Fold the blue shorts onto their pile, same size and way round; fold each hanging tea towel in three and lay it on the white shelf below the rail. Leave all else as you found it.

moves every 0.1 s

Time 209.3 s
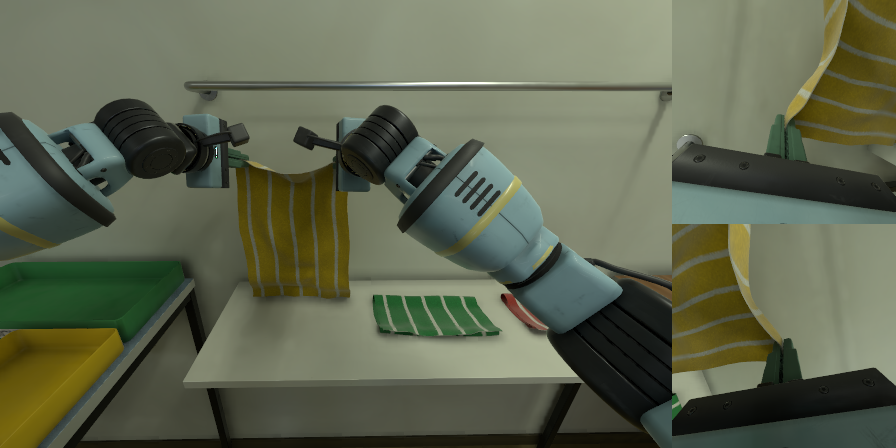C522 R496523389478525594500403525002e563547298 L449519389523525594500597475002e389536285 E500522

R500515484 L500515484
R500514483 L500514483
R500515484 L500514483e488504492
R500516484499500500500 L500516484
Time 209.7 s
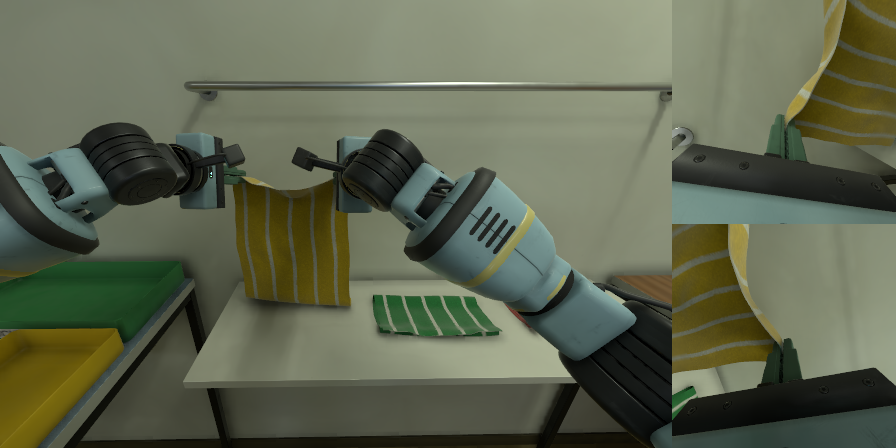C522 R496530382478525594500403525002e567554297 L449526382523525594500597474002e383539282 E500522

R500517484 L500517484499500500500
R500520484 L501520483
R500519483499500500500 L500519483498500500500
R500519483498500500500 L500520483
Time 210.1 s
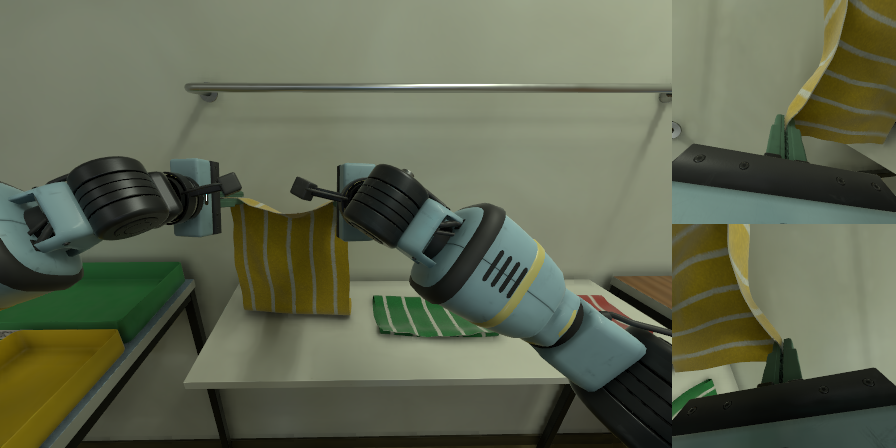C522 R497538374478526594501404526002e571561296 L449534375523526594500596473002e378543278 E500522

R500520483498500500500e508510498 L500520482498500500500
R500520484498500500500 L500519483498500500500
R500519485498500500500 L500518485498500500500
R499515487498500500500 L500515487
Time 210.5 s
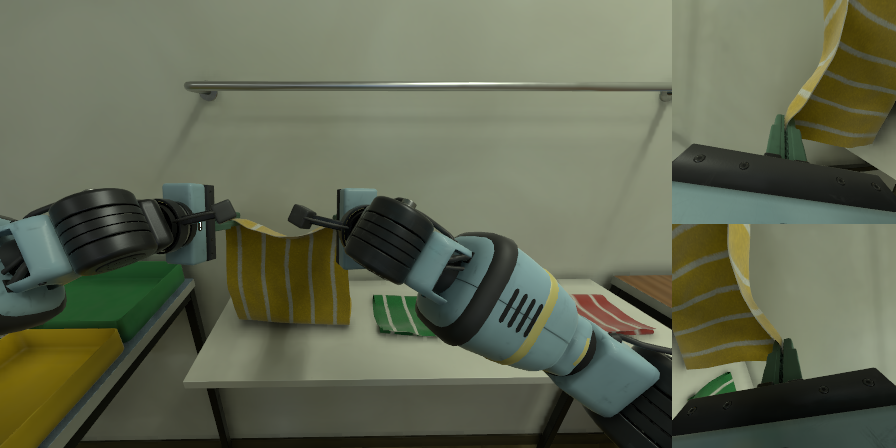C522 R496546367478528593501404529002e574565295 L449542367523528593500596471002e375547275 E500522

R500513490 L500514489498500500500
R500510493499500499500 L500509493e497500497
R500507495 L500506496e497498497
R500503497499500500500 L500503497
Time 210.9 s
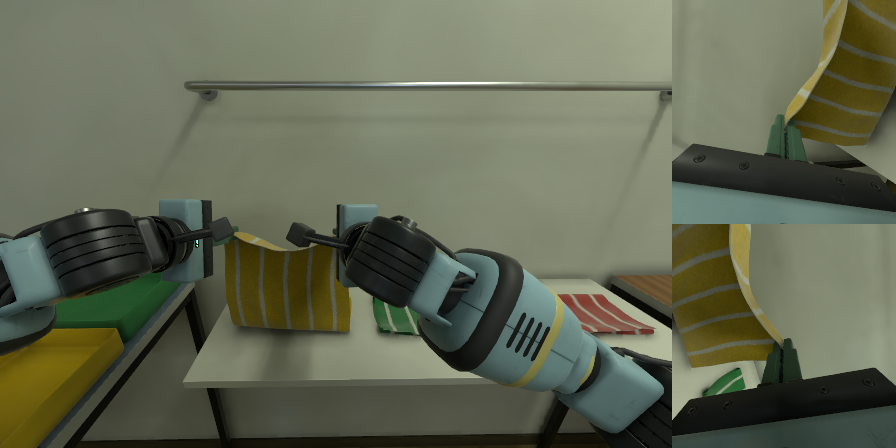C522 R496550363478530593500405530002e575568294 L449546364522530593500595469002e373548274 E500522

hold
hold
hold
hold
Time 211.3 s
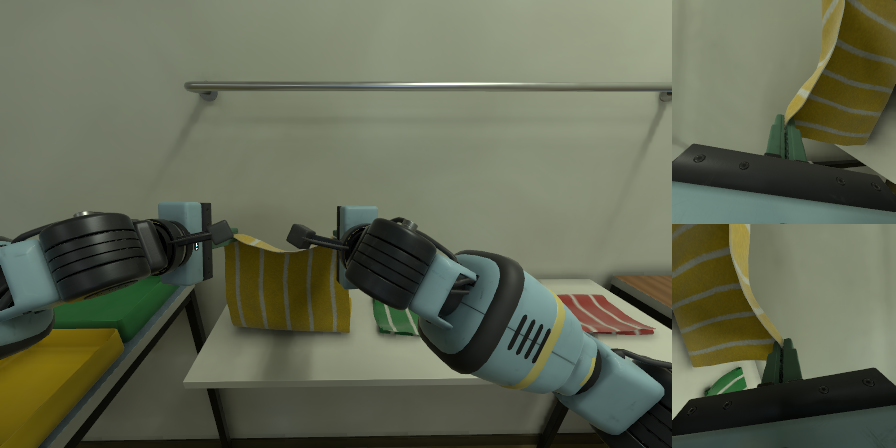C522 R497550363478530593500405531002e576568294 L449547364523530593500595469002e373548273 E500522

R499500500
hold
hold
hold
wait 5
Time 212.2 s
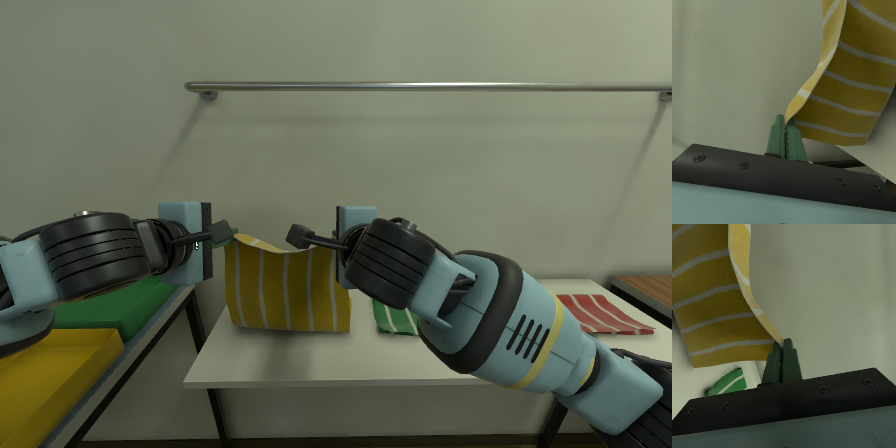C522 R496550363478530593500405531002e575568294 L449547364523530593500595469002e373548273 E500522

R499504501499501500500 L499504502499501500500
R498508501499502499500 L498508503499502499500
R497513501499503499500 L497514505499503499500
R497516501498503499500 L496518506498503499500
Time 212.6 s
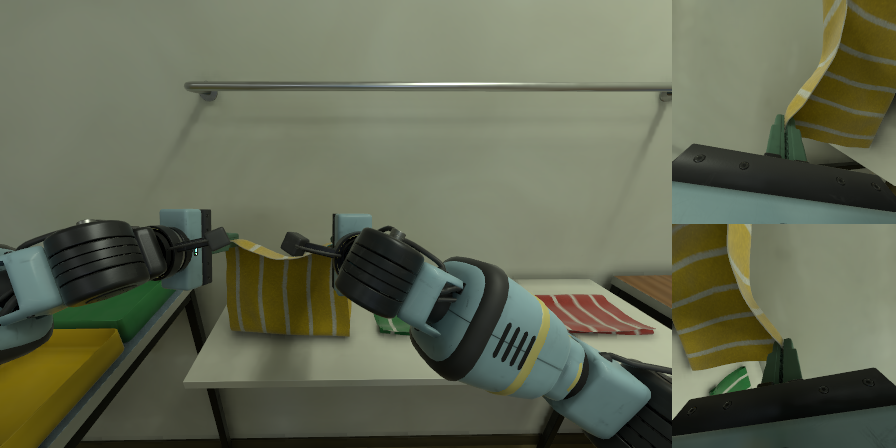C522 R495555363481532593500405532002e574569294 L448551365526531591500595468002e372549273 E500522

R497517501498503499500 L497519507498503499500
R498516501498502499500 L498517508498502499500
R499515503 L499516509
R500513506499500500500 L501513510499501500500
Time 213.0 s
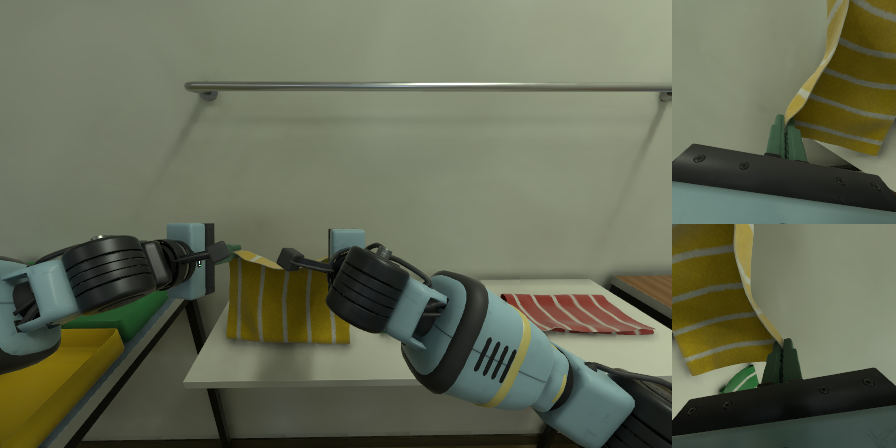C522 R495562364484534593500406535002e572572294 L447559369529533590500594465002e372553272 E500522

R501512509499500500500 L501512512
R501511512499500500500 L500511513499500500500
R501511515499500500500 L501511515
R501511517499500500500 L502511516499500500500
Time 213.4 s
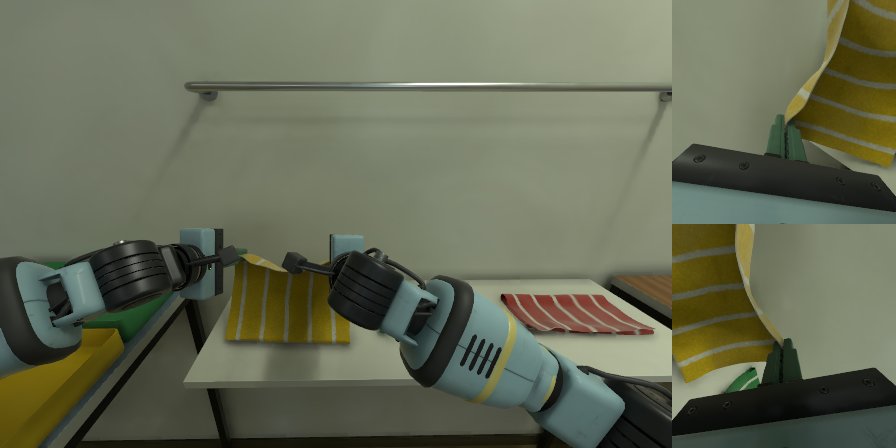C522 R495566370484535592500407536002e571574293 L448563375529534589500593464002e374555275 E500522

R502510519 L501511516
R501509519499500500500 L501509516499500500500
R501508518 L501509516
R501508517499500500500 L501509516499500500500
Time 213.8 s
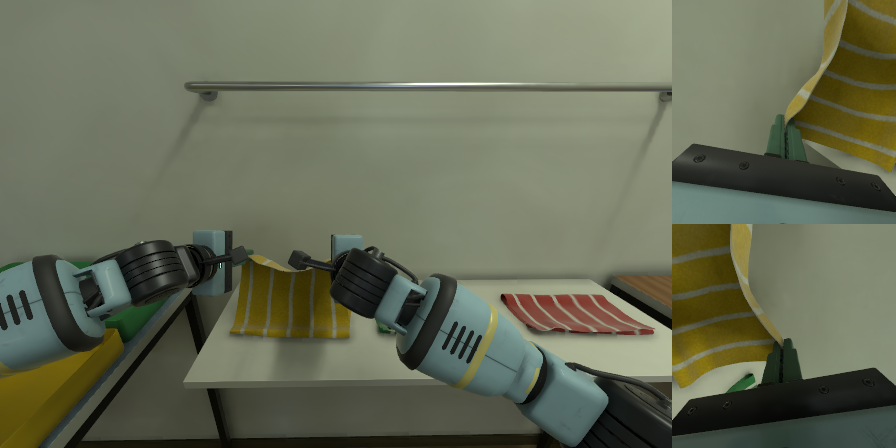C522 R496571378484537592500407537002e569574294 L448568383529535589500593463002e378556278 E500522

R502509517e497497502 L501509516
R501508517499500501500 L501508517499500500500e511498509
R501508518498500501500 L501508518498500500500e512495510
R501508519 L501507519
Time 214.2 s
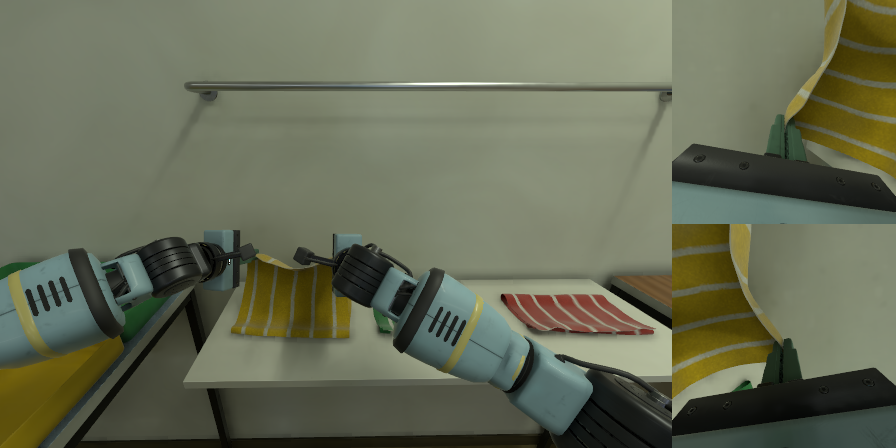C522 R496574386484539591501408539002e567572294 L449571390529537588500592461002e383555282 E500522

R502509520499500500500 L501510519498500500500
R502508520499500500500 L501509520
R501507518498500500500 L502507519499499500500
R501507517 L501507518499499500500
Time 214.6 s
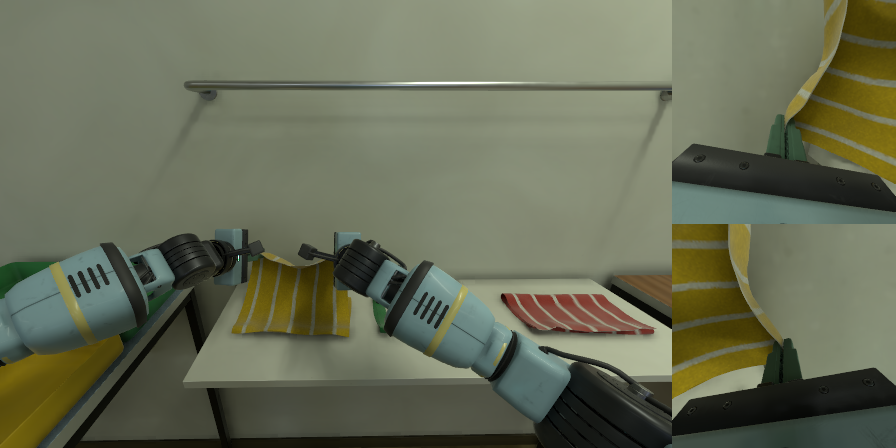C522 R497577395484540590501409541002e563571295 L450575399529539587500591459002e390556287 E500522

R501506515499500500500 L501506515499500501500
R501505512 L501505513499500500500
R501503509499500500500 L501503509499500500500
R500502506 L500502505
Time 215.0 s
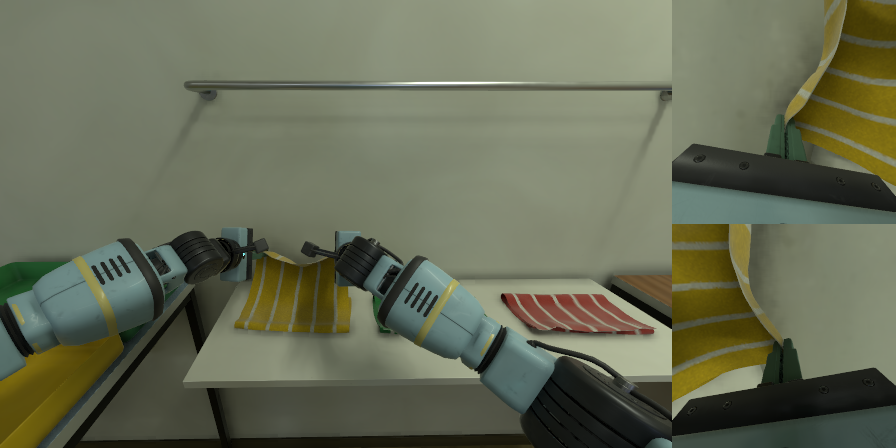C522 R497580400484542590501409542002e559569295 L450577404529540587499591458002e395556289 E500522

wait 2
L500500500
hold
R500501500
R501503501 L500502500499500500500
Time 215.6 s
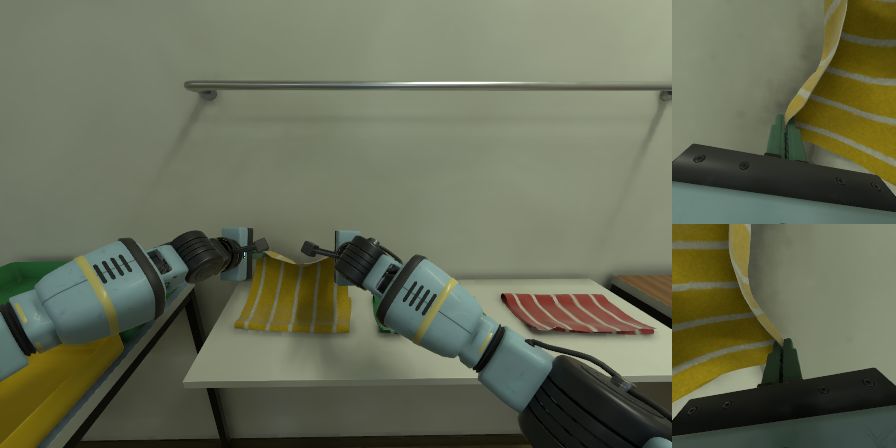C522 R497580400484542590501409542002e558569296 L450577404529540587500591458002e396555290 E500522

R501505501499499500500 L501505501
R501508502498499500500 L501509501498499500500
R501511503497499500500 L501512501497499501500
R500512502497499501500 L501512501497499501500
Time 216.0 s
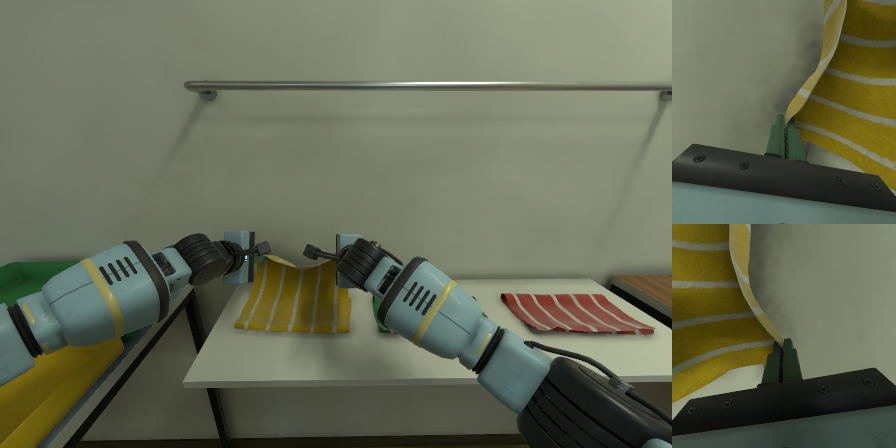C522 R498583401483543589500410544002e558570295 L450580405528542586500590456002e397556290 E500522

R500512500497499501500 L501512500497499500500
R500511498497500500500 L500512498497500500500
R500510496497500500500 L499511496497500500500
R499511493496500500500 L499511493497500500500
